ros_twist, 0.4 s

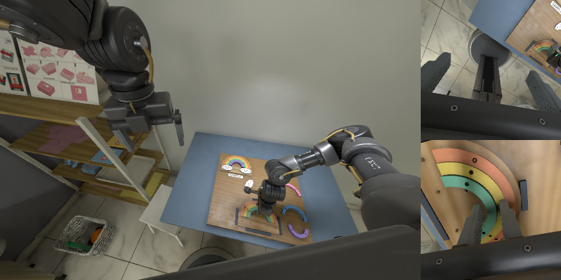R 319 -286 871, 0 0 -100, 94 -34 0, 25. L 378 81 1349, 0 0 -100, 0 -100 0, 110. Base. Camera 129 -13 1604, 68 -11 -73, -16 -99 0

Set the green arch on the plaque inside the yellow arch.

right_twist: {linear: {x: -0.015, y: -0.016, z: 0.035}, angular: {x: 0.00, y: 0.00, z: -0.02}}
right_gripper: {position: 0.025}
left_twist: {linear: {x: 0.000, y: 0.000, z: 0.000}, angular: {x: 0.00, y: 0.00, z: 0.00}}
left_gripper: {position: 0.110}
cmd_vel: {linear: {x: 0.000, y: 0.000}, angular: {z: 0.000}}
